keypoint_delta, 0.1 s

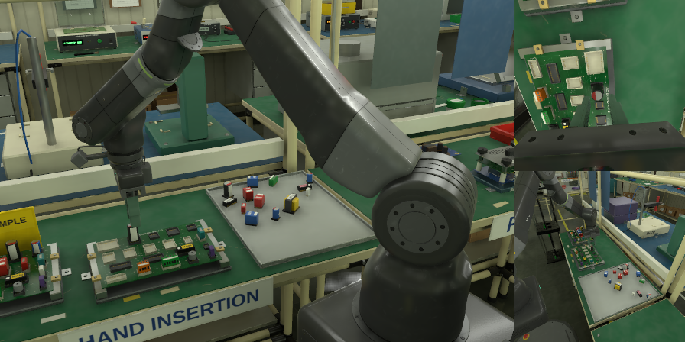R -260 507 882, 0 100 0, -38 0 93, 30. Camera 588, 0 42 91, 100 1 0

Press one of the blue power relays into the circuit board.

R518486522499500500503500501
